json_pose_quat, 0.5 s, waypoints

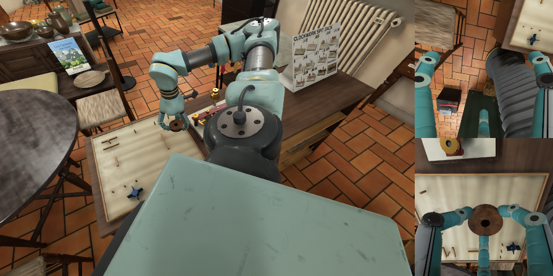R 311 -457 147, 0 0 -100, -32 95 0, 46, tips 0 -28 146, 28 16 146, -29 17 146. L 488 56 375, 0 0 -100, 0 -100 0, 142, tips 0 82 147, 71 -41 147, -71 -41 147. Base. Head -71 53. Camera 49 -73 654, 19 -57 -80, -95 -33 0
{"right": {"position": [0.311, -0.457, 0.147], "rotation": [0.000, -0.160, 0.987, 0.002], "gripper": 0.046, "thumb": [0.000, -0.028, 0.146], "index": [0.028, 0.016, 0.146], "middle": [-0.029, 0.017, 0.146]}, "left": {"position": [0.488, 0.056, 0.375], "rotation": [0.001, -1.000, -0.001, 0.001], "gripper": 0.142, "thumb": [0.000, 0.082, 0.147], "index": [0.071, -0.041, 0.147], "middle": [-0.071, -0.041, 0.147]}, "base": [0.000, 0.000, 0.000], "head": [-1.239, 0.925]}

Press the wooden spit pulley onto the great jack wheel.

{"right": {"position": [0.354, -0.426, 0.148], "rotation": [0.003, -0.210, 0.978, 0.001], "gripper": 0.031, "thumb": [0.000, -0.012, 0.140], "index": [0.007, 0.004, 0.137], "middle": [-0.008, 0.005, 0.137]}, "left": {"position": [0.487, 0.056, 0.375], "rotation": [0.000, -1.000, -0.001, 0.000]}, "base": [0.002, 0.002, -0.088]}
